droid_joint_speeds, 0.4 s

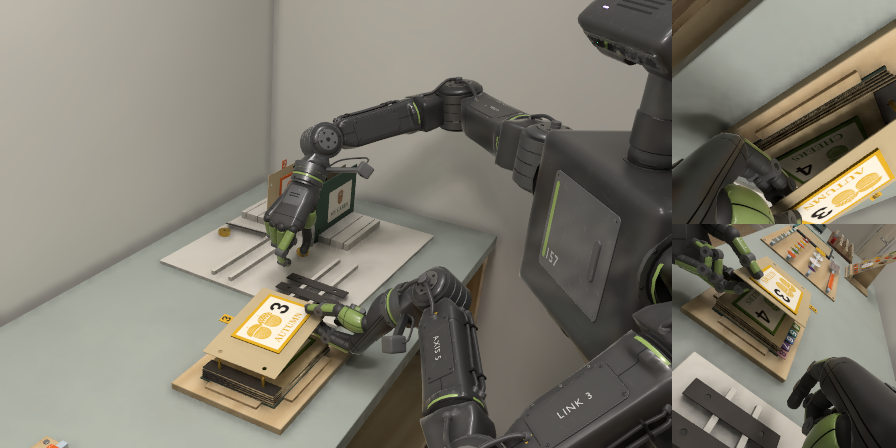R joints 91 87 -102 104 113 -51 -45, 411 -376 922, -1 1 -100, 62 79 0, 27, tips 15 18 109, 16 75 109, 6 45 65, -10 42 57, -22 41 52. L joints 50 6 -85 113 7 -73 -111, 408 -174 935, 80 -60 3, 7 14 99, 0, tips 15 -38 124, 24 -53 125, 6 -53 126, -10 -43 57, -22 -42 52. Torso joints 417. Base. Camera 567 738 1528, -18 -89 -42, -98 17 7

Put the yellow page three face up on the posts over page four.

[0.00, 0.00, 0.00, 0.00, 0.00, 0.00, 0.00, 0.73, 0.000, 0.000, 0.000, 0.000, 0.000, 0.000, 0.000, 0.000, 0.000, 0.000, 0.000, 0.000, 0.000, 0.000, 0.000, -0.01, 0.00, -0.01, -0.03, -0.02, 0.03, 0.01, 1.00, 0.000, 0.000, 0.000, 0.000, 0.000, 0.000, 0.000, 0.000, 0.000, 0.000, 0.000, 0.000, 0.000, 0.000, 0.000, 0.000, 0.000, 0.000, 0.000]
